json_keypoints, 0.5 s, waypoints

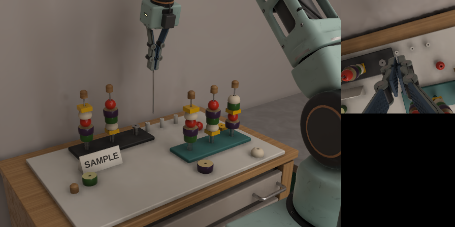R 708 -69 236, 25 2 -97, 6 -100 0, 2. Base. Camera -242 476 517, 78 -50 -37, -54 -84 0
{"arm": {"points": [678.1, -71.3, 352.0, 707.5, -58.0, 235.9, 708.9, -80.3, 235.9]}, "base": [0.0, 0.0, 0.000]}

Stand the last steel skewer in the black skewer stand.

{"arm": {"points": [656.1, -8.5, 355.4, 685.2, 3.7, 239.2, 686.4, -16.3, 239.1]}, "base": [-0.2, -0.2, 0.000]}
